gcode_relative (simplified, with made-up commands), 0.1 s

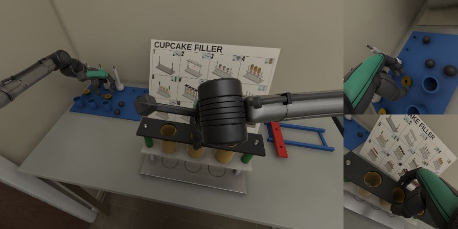R 365 2 985, 0 1 -100, 100 -1 0, 51, tips 16 14 125, 24 79 125, 7 80 125, -10 42 56, -22 41 51. L 617 410 846, 0 0 -100, -86 51 0, 30, tips 15 -24 124, 23 -69 125, 6 -70 125, -10 -40 66, -21 -39 59. Base. Head 11 43. Camera 124 16 1321, 65 14 -75, 19 -98 -2

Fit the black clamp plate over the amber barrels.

T1 G91 G1 X0.5 Y0.1 Z-2.8 A0.0 B0.0 C0.0 S36.1
T2 G91 G1 X0.0 Y0.0 Z0.0 A0.0 B0.0 C0.0 S30.8
